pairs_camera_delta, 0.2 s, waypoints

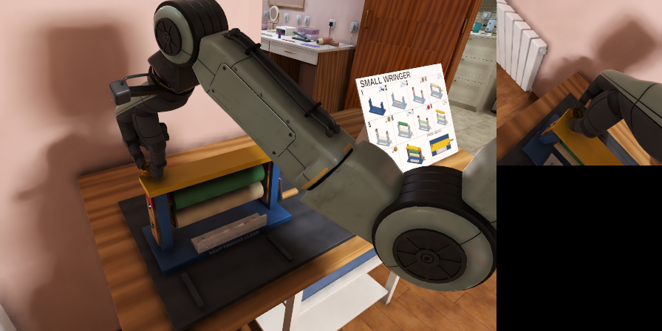R -177 -1 541, -2 86 51, -74 -36 57, 13, tips 19 32 149, 21 76 150, 8 54 86, -13 50 77. Base. Camera 474, 2 -86 -51

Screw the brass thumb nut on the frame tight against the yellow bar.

position x=+0 y=+0 z=-1 rotation rx=+0.0 ry=+0.1 rz=+0.0 grip=+5 thumb thumb_x=+3 thumb_y=-4 thumb_z=+0 index index_x=-1 index_y=+6 index_z=+0 middle middle_x=+0 middle_y=+0 middle_z=-1 ring ring_x=+0 ring_y=+0 ring_z=+0 | base forward=+0 left=+0 turn_left=+0.0
